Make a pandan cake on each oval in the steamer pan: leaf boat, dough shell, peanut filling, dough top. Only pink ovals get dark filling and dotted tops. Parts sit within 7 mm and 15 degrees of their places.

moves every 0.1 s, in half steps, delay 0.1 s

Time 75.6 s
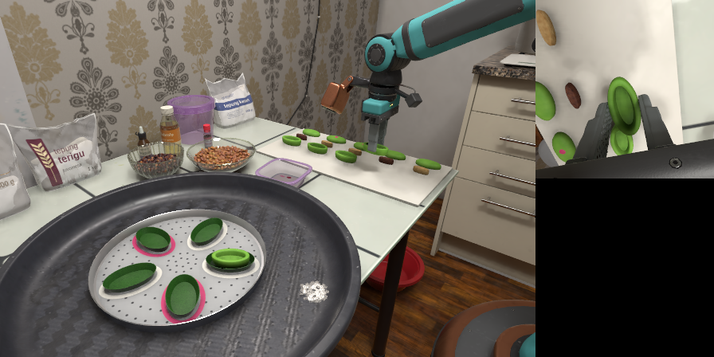C528 R562588464500600500434500425031

R410488403500516500500
R410496400499516501500
R410500400499516501500
R410500400499516501500
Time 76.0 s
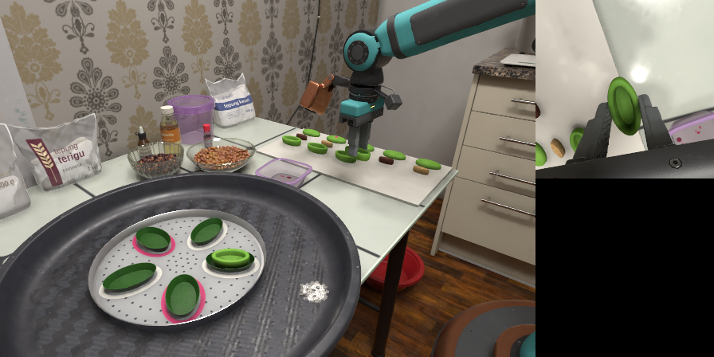C528 R546587447500600500427500432031

R410500400499516501500
R410498400499518501500
R410498400499518501500
R409498401499516501500
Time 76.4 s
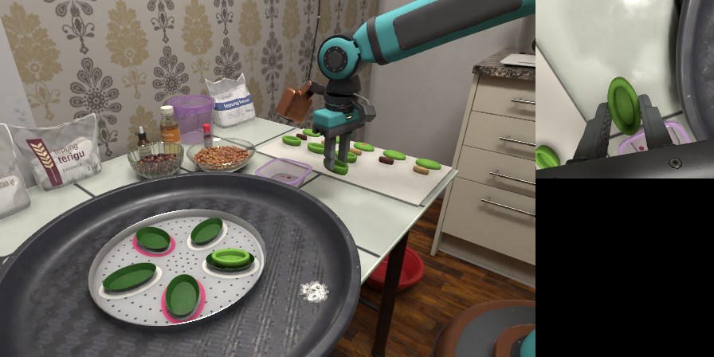C528 R530587430500600500420500440031

R409500401499516501500
R409500401499516501500
R409500401499518501500
R409500401499516501500
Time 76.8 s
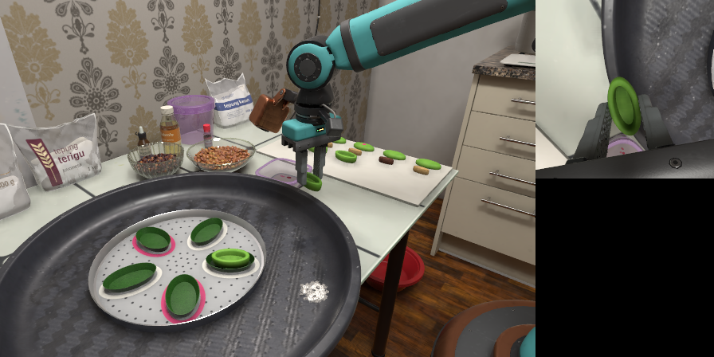C528 R514587413500600500415500448031

R410500400499516501500
R409500401499516501500
R410498403499518501500
R410500403500518500500
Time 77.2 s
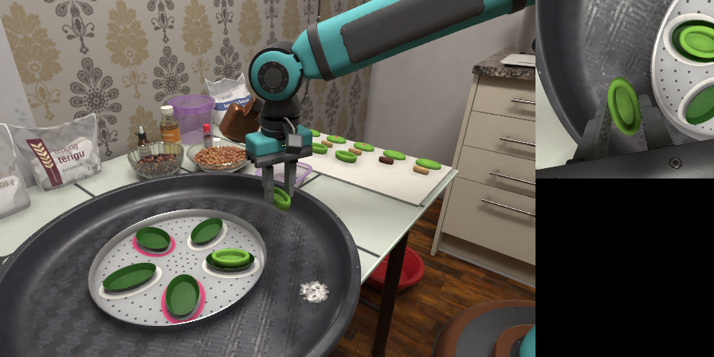C528 R498587396500600501410500457031

R410498403500516500500
R409500401499516501500
R410500403499516501500
R410504403499516501500
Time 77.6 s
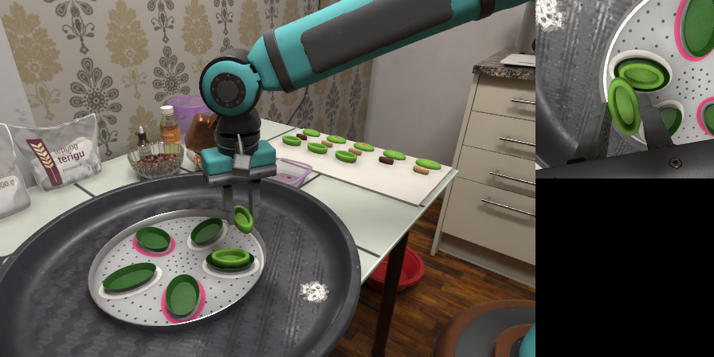C528 R481587379500600501406500467031

R413512406499516501500
R417524410499516501500
R433536426499512501500
R450546443499510501500
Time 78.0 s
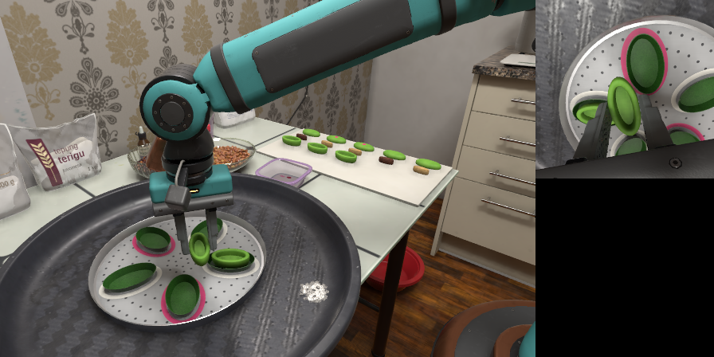C528 R466591363500600501403500476031

R472542469
R487534484
hold
R501506499
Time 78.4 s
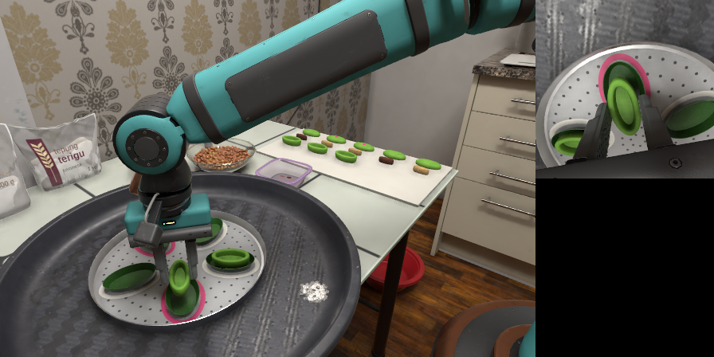C528 R462598358500600500402500478031

hold
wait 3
R503496503
hold
hold
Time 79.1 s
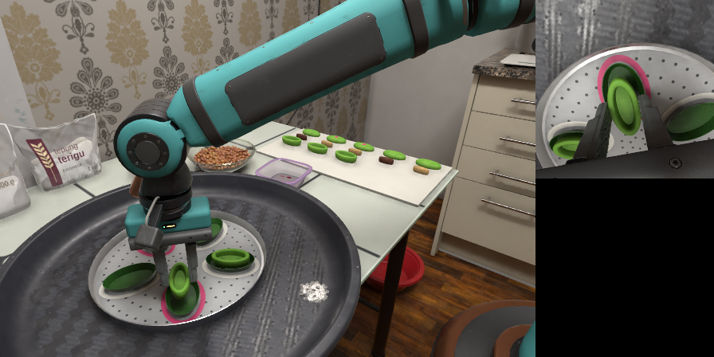C528 R462598358499600500402499478031

hold
R503510503499498499500
R503522503
R501530504
R501528501500498500500
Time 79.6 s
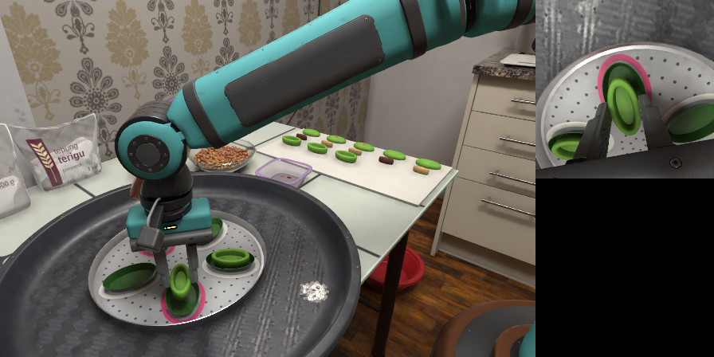C528 R462601359500600500403500477031

R501520501
R501512501
R501504501
R503500500500500500518
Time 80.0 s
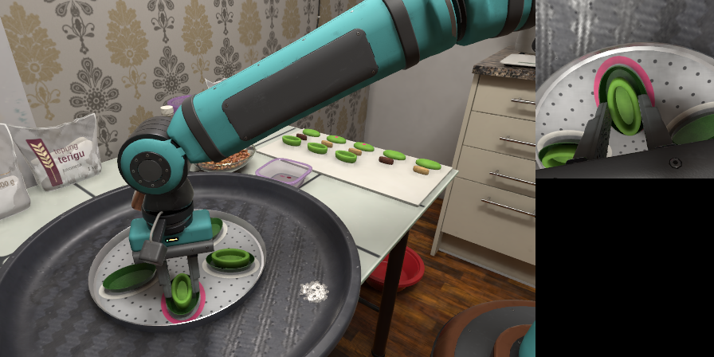C528 R462605359500600500403500476031

R503498500
hold
hold
hold
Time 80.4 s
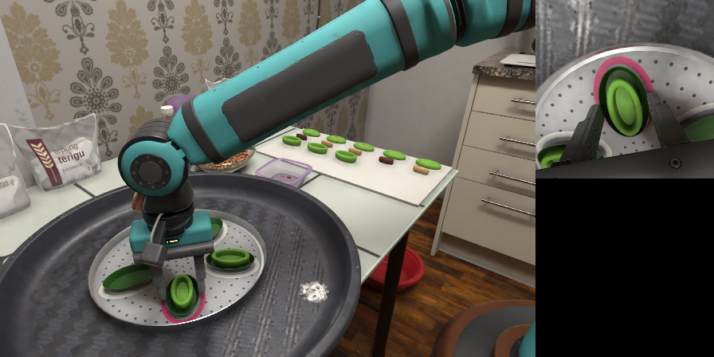C528 R462605359500600500403500476049

hold
R503486500
R503472503
R507448507
R514430520500498500500
R533426546500494500500
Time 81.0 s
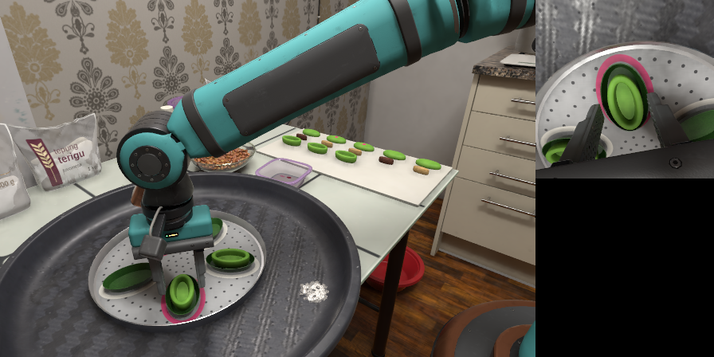C528 R463600359500600500403500476049

R552436573500492500500
R567456594500488500500
R572474605500488500500
R575488608500486500500
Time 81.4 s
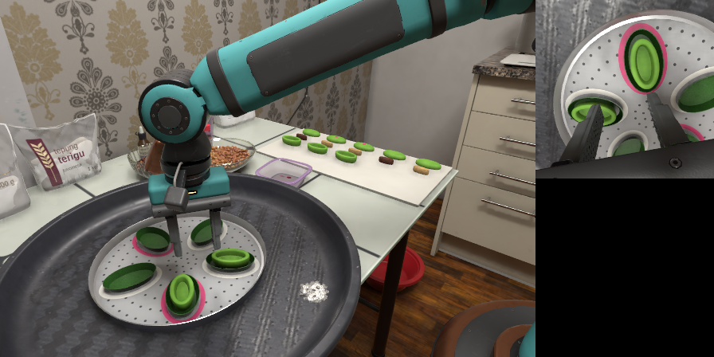C528 R471590372500600500404500471049

R575496608500488500500
R575496608501486501500
R575496608503486500500
R577496610503486500500
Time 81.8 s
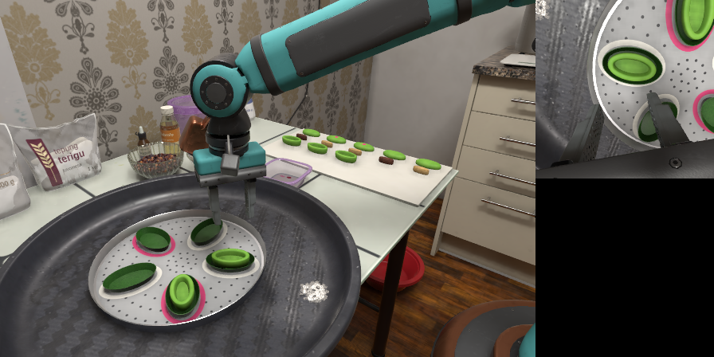C528 R484589391500600499407500463049

R577498610501488499500
R577498610500488500500
R577498607500488500500
R575498608501486501500
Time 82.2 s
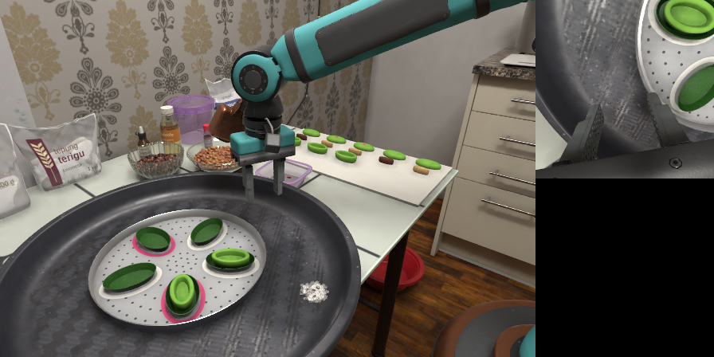C528 R498589411500600499410500456049

R575498608503486500500
R575498608501486499500
R575496608501488499500
R575498608501488499500
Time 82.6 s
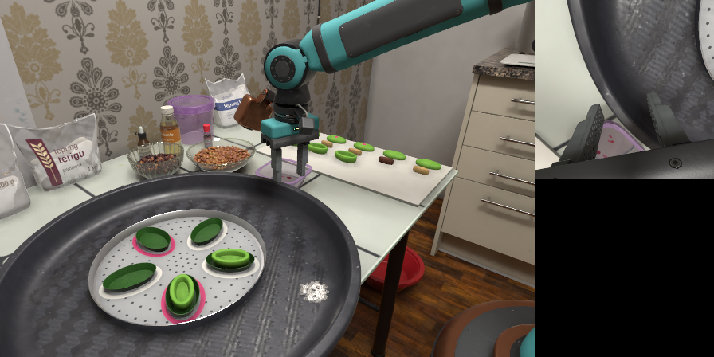C528 R511589430500600499414499448049

R575498608503488500500
R575498608503486500500
R575496608501486499500
R575496608501486499500
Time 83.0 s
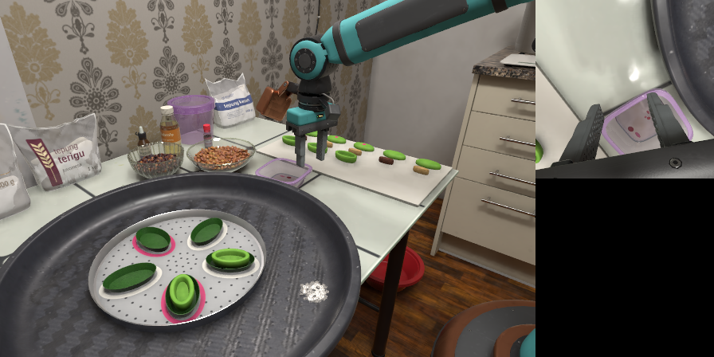C528 R524589449500600500419500442049

R574498610500488500500
R574498610501488501500
R574500607503488500500
R572504605501486499500
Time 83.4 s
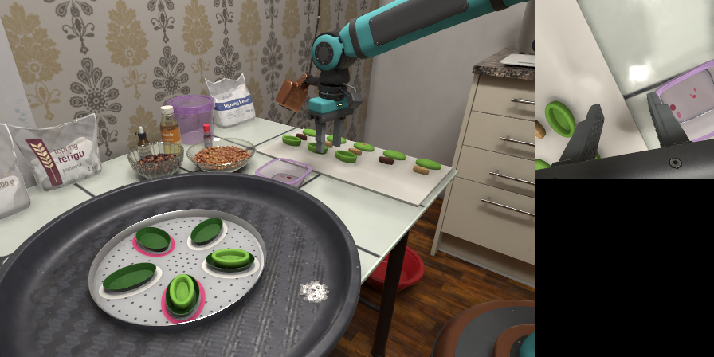C528 R538589468499600499424499436049

R571514601501486499500
R559530585501490499500
R543542561501492499500
R524544533
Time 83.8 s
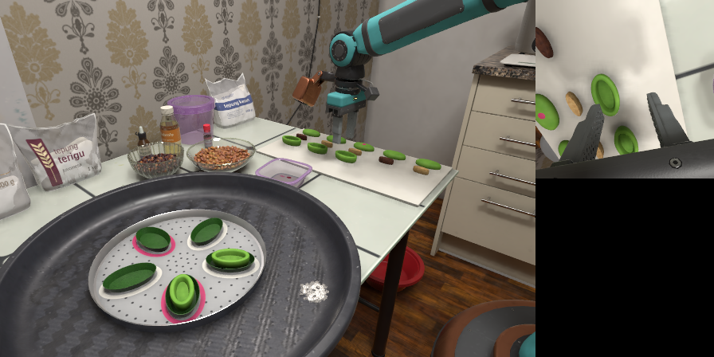C528 R550592485499600499428499430049

R510534516
R503516503
R501506499
hold
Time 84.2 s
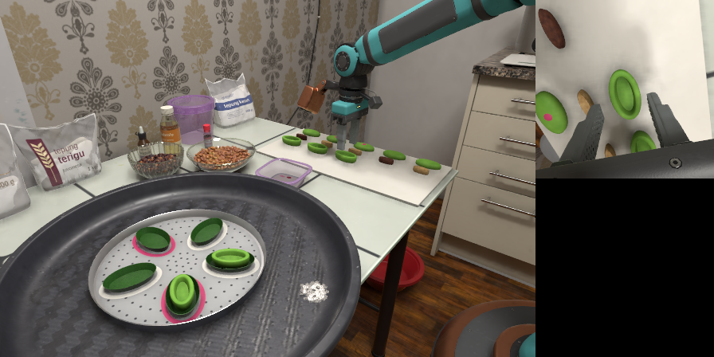C528 R552598489500600499430500429049

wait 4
R500496497
R499496496
hold
R499498496
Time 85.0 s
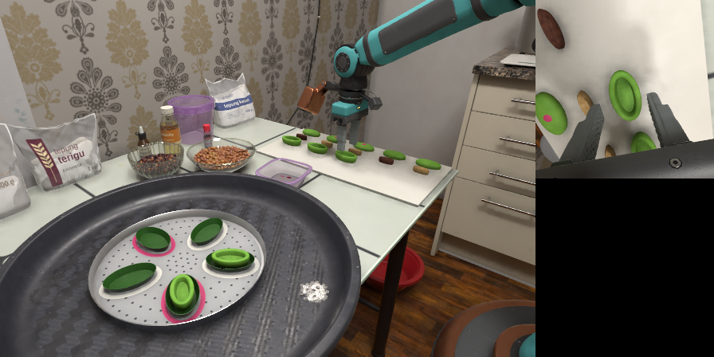C528 R552598488500600500430500429049

hold
hold
R501506499501500501500
R501516499501498501500
R501526499
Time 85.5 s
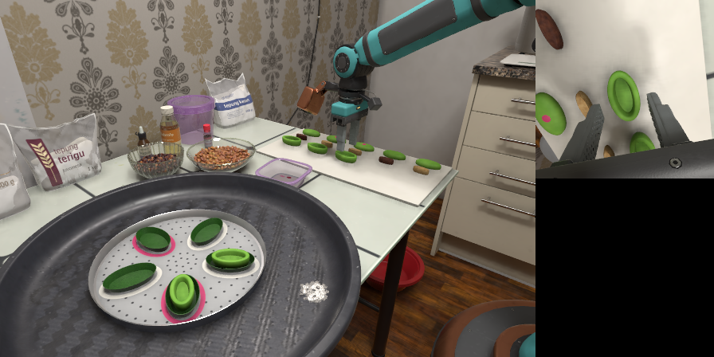C528 R551599488500600500430500429049

R500528497
R500522497
R499516499500500500493
R501510499
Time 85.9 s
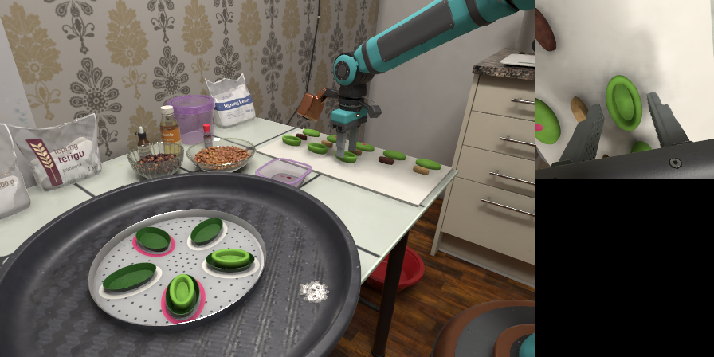C528 R551604488500600500430500428049

R501506499
hold
hold
R500498497500500500492
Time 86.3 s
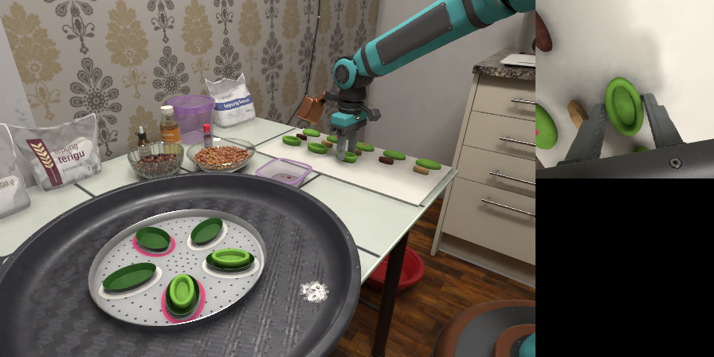C528 R551606488500600500430500428042

hold
hold
hold
R501496499501500501493
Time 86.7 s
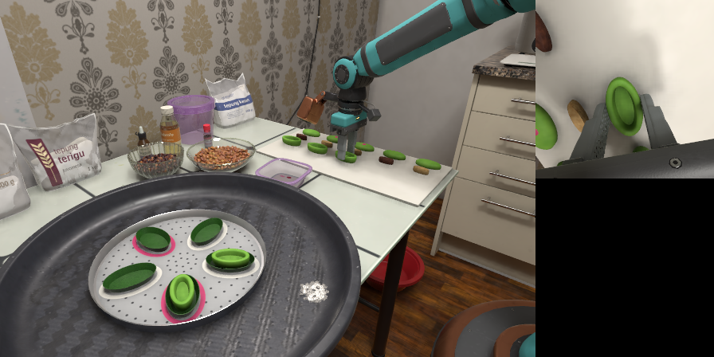C528 R551606488500600500430500428035

hold
hold
R500498497
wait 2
R500488497500500497500
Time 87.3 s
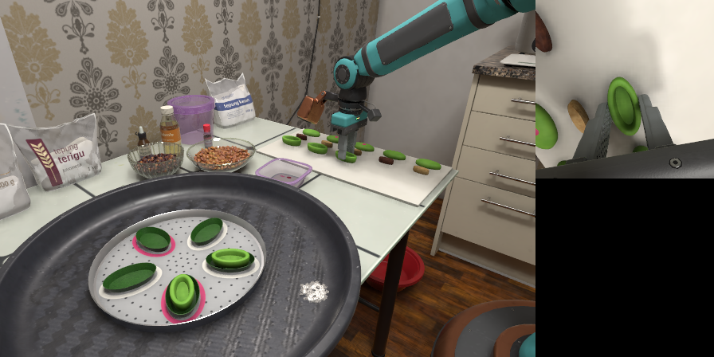C528 R551606488499600500430500428031

R500474497
R499448496500498497500
R492426489500496500500
R472414469500490500500
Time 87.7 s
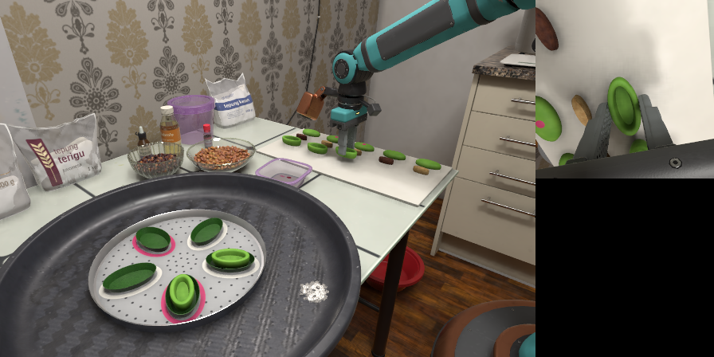C528 R551599488501600500431501428031

R451420447500484500500
R430440426500478500500
R419466411500472500500
R412486404500470500500
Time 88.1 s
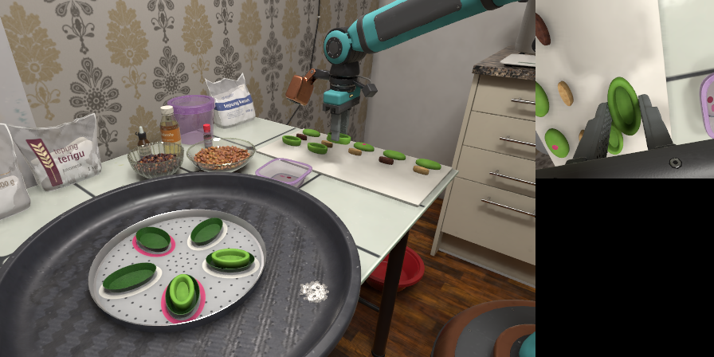C528 R540587477501600500440501420031

R410494403499470501500
R412496402499470501500
R413498403499470501500
R412498404499470501500
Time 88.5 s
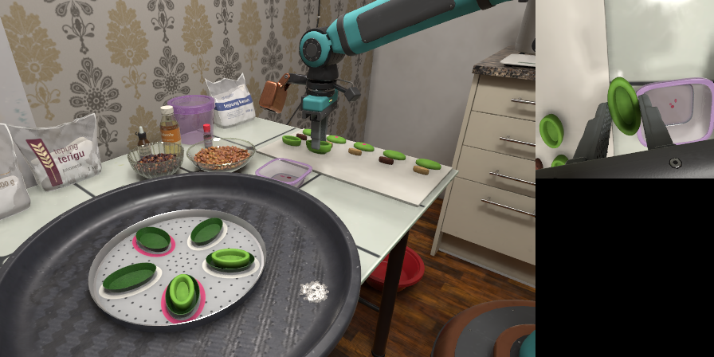C528 R524587460501600500456501410031

R409498404499470501500
R409498404499470501500
R410500403499470501500
R412500404499470501500
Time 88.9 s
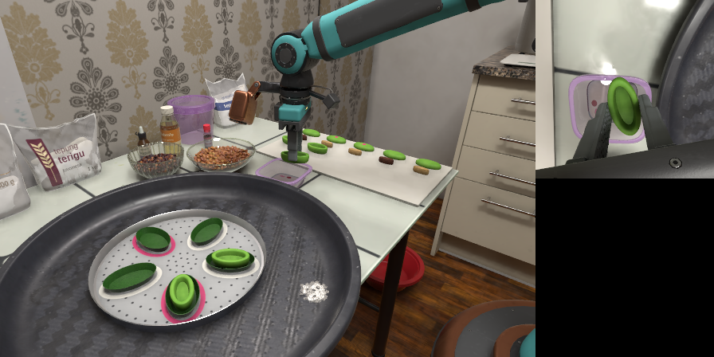C528 R508587443501600500474501404031

R412498404499472501500
R410498403500472500500
R410500403500470500500
R410500403499470501500
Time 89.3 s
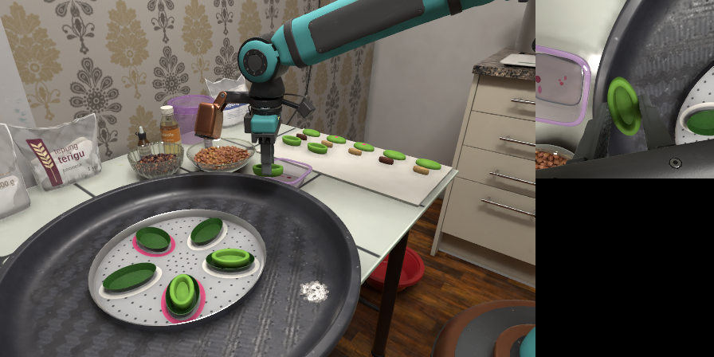C528 R492587426501600501491501400031

R412500404499470501500
R410498406499470501500
R410498406499470501500
R410498406499470501500
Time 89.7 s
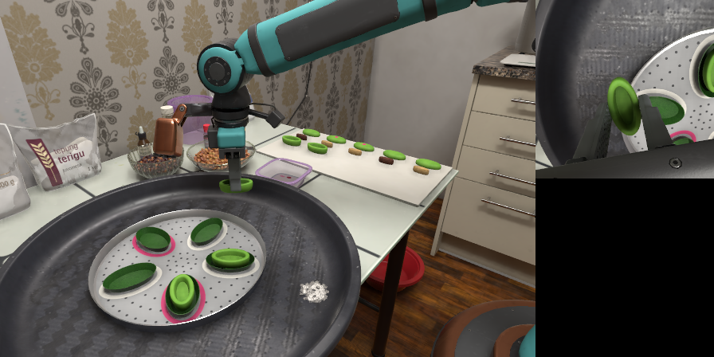C528 R476587409501600501510501401031

R412498404499470501500
R412498404499470501500
R413500406499470501500
R413500406499470501500
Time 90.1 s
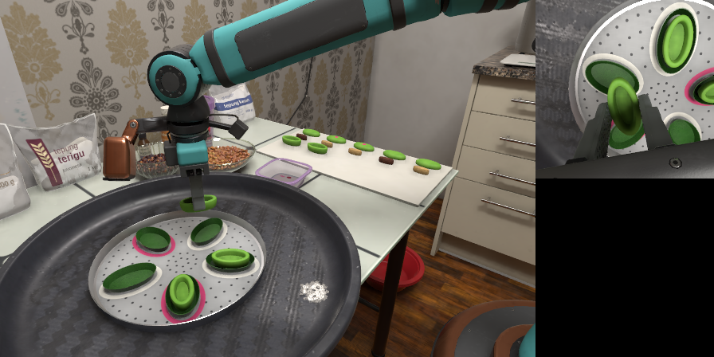C528 R460587392501600501528501404031

R413504406499470501500
R413512409499472501500
R419524414500474500500
R433538429500478500500
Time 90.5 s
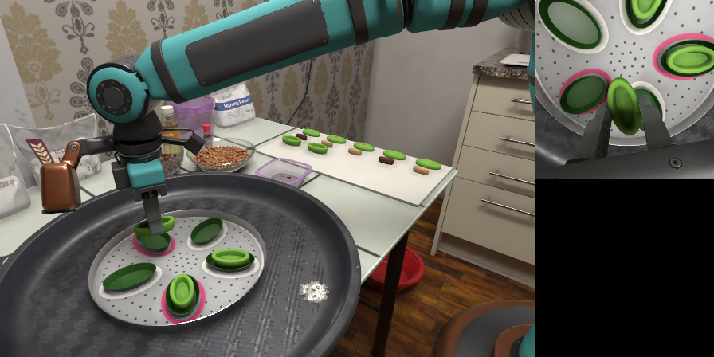C528 R444589376500600501545501411031

R452546446499484501500
R473540470499490501500
R490530487
R499516496
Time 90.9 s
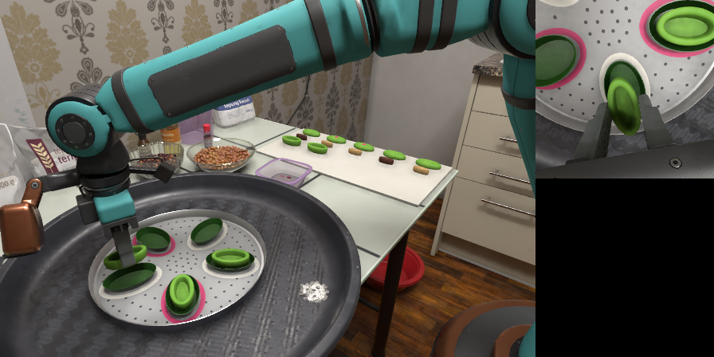C528 R438597369500600501552500414031

hold
hold
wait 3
R503496503
hold
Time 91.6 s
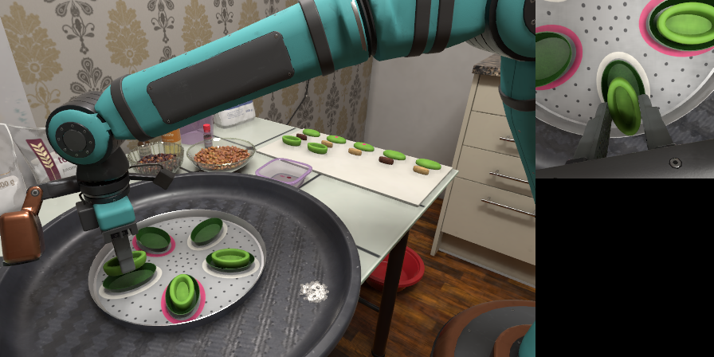C528 R438598369500600501552500414031

R504496504
R503496503
hold
hold
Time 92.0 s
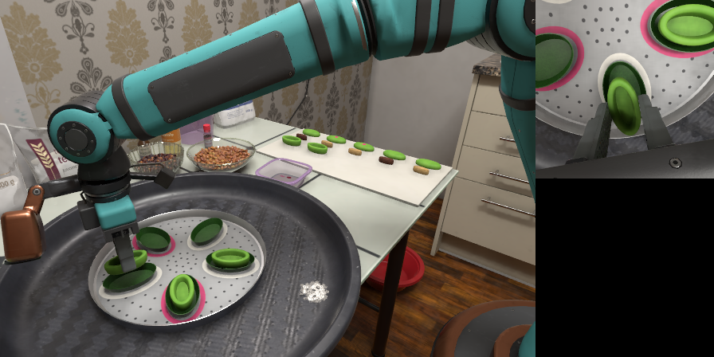C528 R438598369500600501552500414031

hold
R503508500
R503520500499498501500
R503530500
R503528500
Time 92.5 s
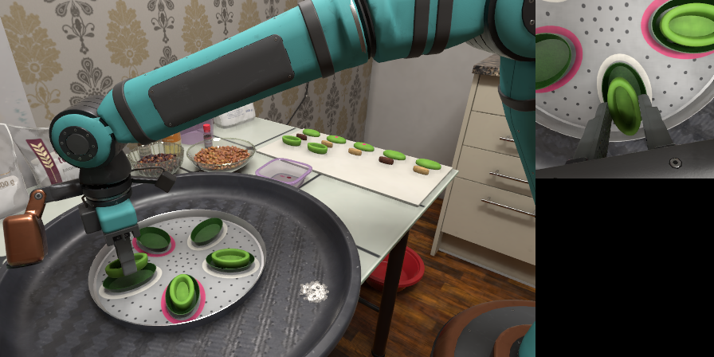C528 R438601369500600500552500415031

R503520500
R503512500
R501504499
R503500500500500500518
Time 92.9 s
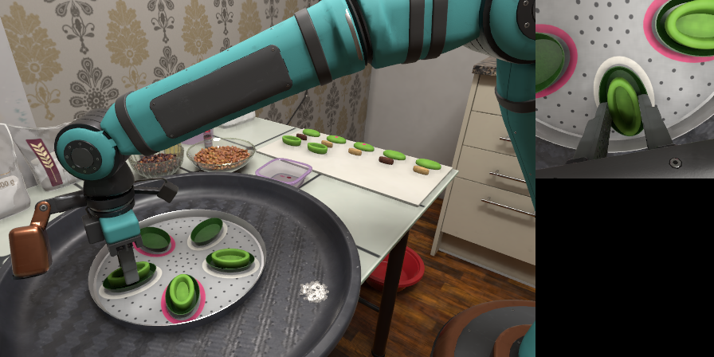C528 R438605369500600500552500415031

hold
hold
hold
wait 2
R500486500
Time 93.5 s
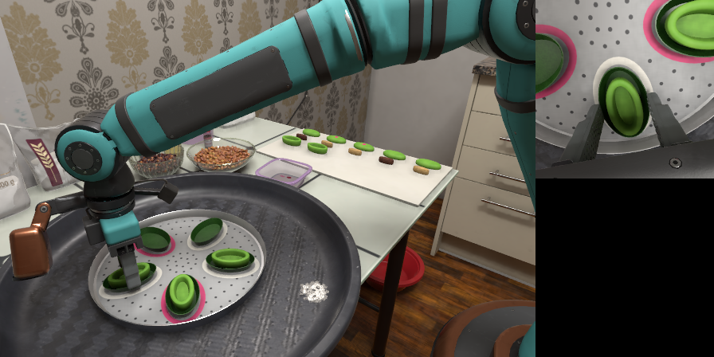C528 R438605369500600500552500415049

R501470501
R508444509500502500500
R520426523500506500500
R539426551500514500500
